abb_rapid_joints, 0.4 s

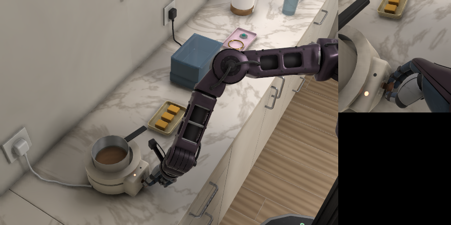R joints 92 14 -135 71 -98 58 39, 609 -148 41, 73 1 -69, -56 -57 -60, 14, tips 12 25 104, 20 51 105, 5 51 105, -9 36 47, -18 35 43. Torso joints 721. Camera 698 499 1018, -16 -67 -72, -97 23 0
MoveAbsJ [91.7,14.3,-135.1,70.6,-98.2,57.8,38.5], vmax, fine, tool0;
g_MoveTo 13.8;
Set_thumb [12.0,24.7,103.6];
Set_index [20.2,51.3,105.0];
Set_middle [4.5,50.9,105.0];
Set_ring [-8.8,35.9,47.0];
Set_little [-18.2,34.7,42.8];
Set_torso [720.9];

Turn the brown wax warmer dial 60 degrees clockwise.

MoveAbsJ [88.0,26.7,-127.1,83.3,-122.6,49.1,56.2], vmax, fine, tool0;
g_MoveTo 0.0;
Set_thumb [15.1,47.4,94.7];
Set_index [17.6,39.0,100.0];
Set_middle [4.5,37.9,99.0];
Set_ring [-9.0,36.1,46.7];
Set_little [-17.8,34.7,42.8];
